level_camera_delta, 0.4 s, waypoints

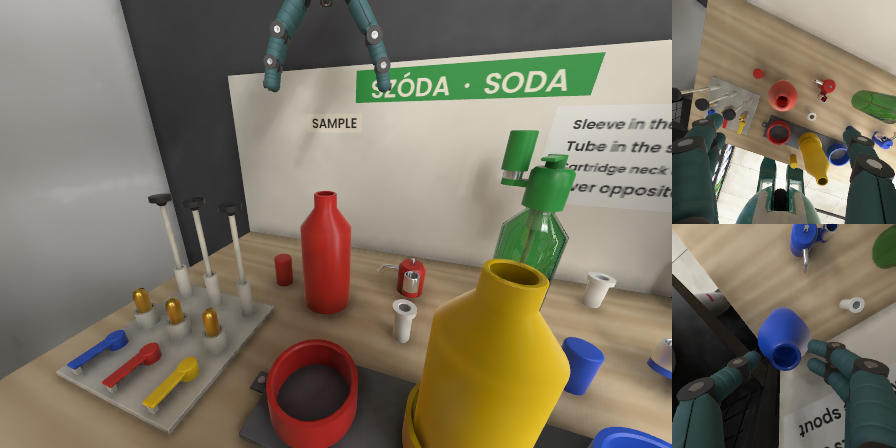R 604 87 251, -1 100 1, -65 -2 76, 51, tips 0 -35 145, 12 34 146, -12 34 146. L -11 -60 367, -1 100 0, 100 1 1, 126, tips 0 75 145, 12 -74 147, -12 -74 147. Base. Camera 300, 0 37 93, 100 0 0

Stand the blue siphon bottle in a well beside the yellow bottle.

R500514500500500500475t500513500i500487500m500487500 L500500500
